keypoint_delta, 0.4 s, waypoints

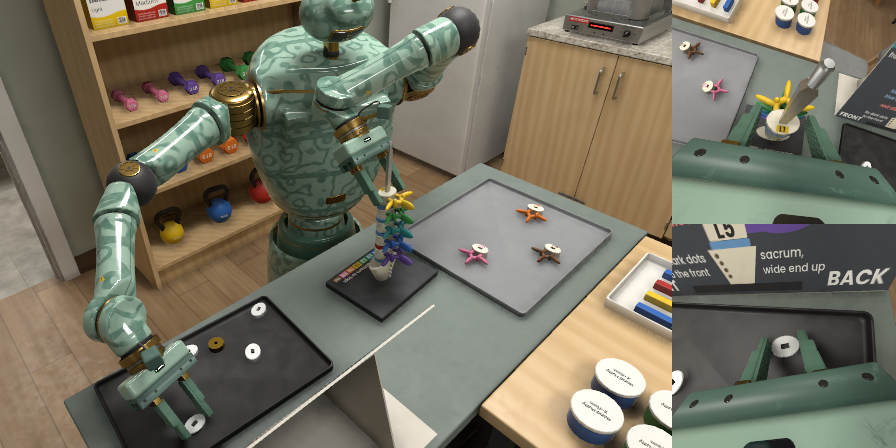R -238 732 476, 56 73 -39, -56 -1 -83, 37. L 96 516 829, 50 73 -47, -69 0 -72, 60. Base. Camera 1503, -1 58 81, 100 1 0

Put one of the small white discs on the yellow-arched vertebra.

R504481504495499492506499508 L490485510499499500499500499 B500500500
